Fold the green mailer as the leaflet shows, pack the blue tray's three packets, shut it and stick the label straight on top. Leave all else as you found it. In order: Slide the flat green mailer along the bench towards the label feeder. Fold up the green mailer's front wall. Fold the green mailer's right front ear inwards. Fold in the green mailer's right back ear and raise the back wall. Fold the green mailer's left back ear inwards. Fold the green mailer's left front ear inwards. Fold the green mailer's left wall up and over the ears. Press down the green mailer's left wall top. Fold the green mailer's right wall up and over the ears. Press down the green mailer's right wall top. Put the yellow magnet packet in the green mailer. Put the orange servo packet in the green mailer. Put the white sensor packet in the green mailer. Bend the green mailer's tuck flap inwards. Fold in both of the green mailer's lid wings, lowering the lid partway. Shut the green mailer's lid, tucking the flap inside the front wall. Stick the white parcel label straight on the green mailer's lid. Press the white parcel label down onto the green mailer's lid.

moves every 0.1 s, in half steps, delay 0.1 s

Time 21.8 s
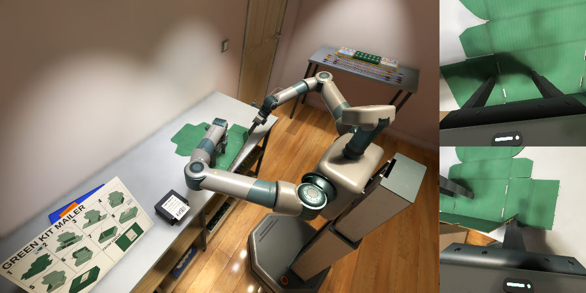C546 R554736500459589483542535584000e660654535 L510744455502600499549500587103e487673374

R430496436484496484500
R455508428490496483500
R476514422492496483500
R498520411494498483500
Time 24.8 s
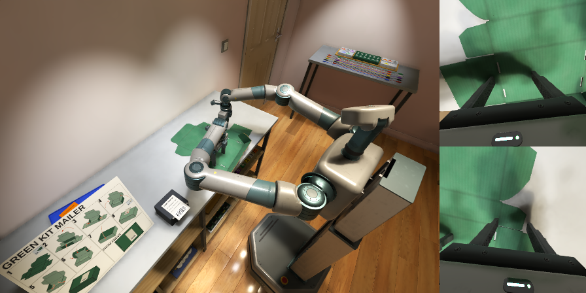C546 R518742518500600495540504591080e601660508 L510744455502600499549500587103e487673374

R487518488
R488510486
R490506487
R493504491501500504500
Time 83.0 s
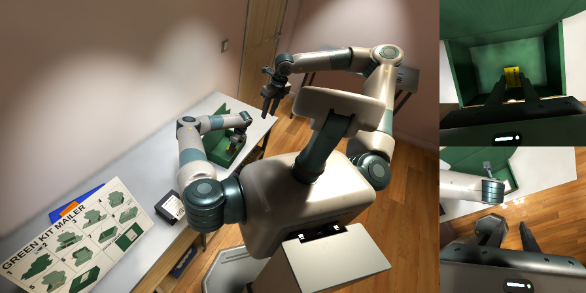C546 R567658455497600506588500548040e652577433 L530741470483598509549500587039e475651414

hold
hold
L499498496500500500500
hold
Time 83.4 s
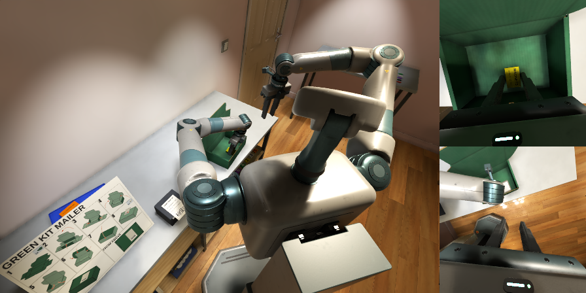C546 R567658455497600506588500548040e652577433 L529742470484598510549500587047e475652414

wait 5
L497498496
hold
hold
L496498497
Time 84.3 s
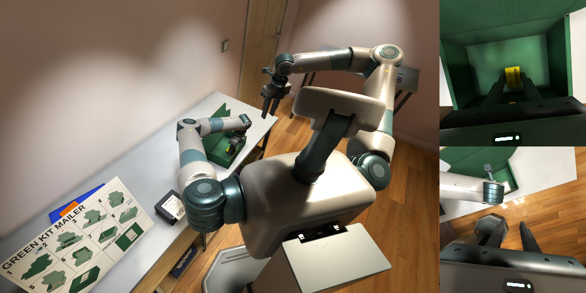C546 R567658455497600506588500548040e652577433 L529742469483598510549500587047e474652414

hold
hold
L498452498
L499410496
L495382493
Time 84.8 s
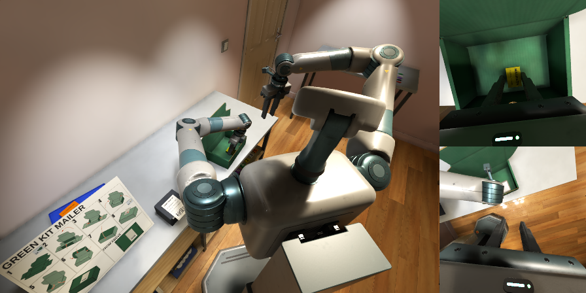C546 R567658455497600506588500548040e652577433 L529737470483598510549500587047e473648415

L488390482
L478414471500498500500
L466436455500496500500
L448460435498492500500
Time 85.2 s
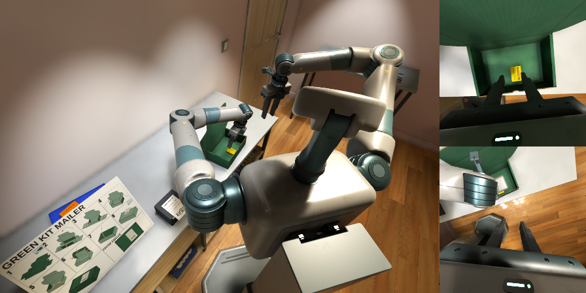C546 R567658455497600506588500548040e652577433 L526721466483598510549499587047e466639415

L433476415498490500503
L420488399498488500500
L414494390500486500500
L410498385500486500500
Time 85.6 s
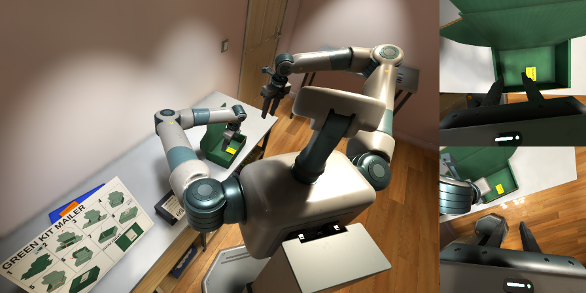C546 R567658455497600506588500548040e652577433 L517718454483598509544499590050e455638411

L410500385498486500500
L405500391498486502500
L400500402498484502503
L392500419498478500500
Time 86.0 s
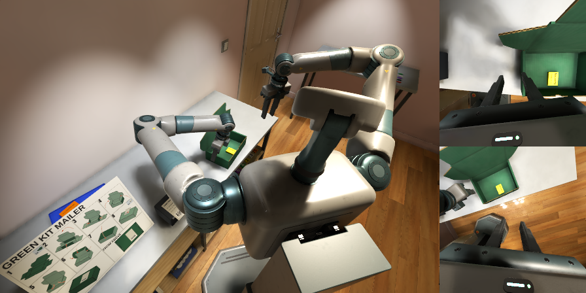C546 R567658455497600506588500548040e652577433 L502718436482598508537499593051e438638401

L383500440498472500500
L372500461498466500500
L364500478498462500503
L358498488498460500500e425484413
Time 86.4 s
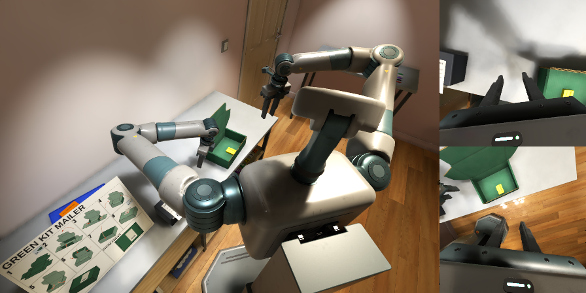C546 R567658455497600506588500548040e652578433 L482718426482598505522499598056e422638387

L358498493500460502500e432482417
L358498493500460502500e440480420
L358498493500462502500
L358498492500460500500
